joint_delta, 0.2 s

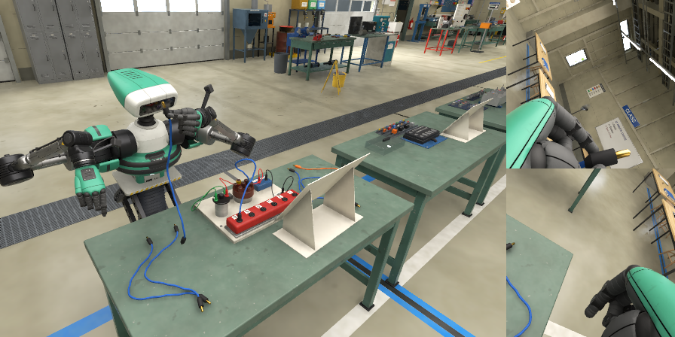R joints 117 80 -75 118 82 -90 45, 466 -324 320, 1 1 -100, 99 -14 1, 16, tips 15 25 124, 16 68 125, 6 44 74, -10 40 66, -21 39 60. L joints 92 25 -49 103 44 -33 138, 520 -100 595, -1 -95 31, -100 1 1, 4, tips 15 -33 124, 16 -59 125, 6 -45 63, -10 -43 56, -22 -42 50. Torso joints 214. Base. Camera 1362 -487 917, -67 57 -48, 63 77 4

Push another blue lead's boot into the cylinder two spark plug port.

R500500500500500500500499t500500500i500500500m500500500r500500500l500500500 L500500500500500500500496t502491497i501509497m500500500r500500500l500500500 B500500500
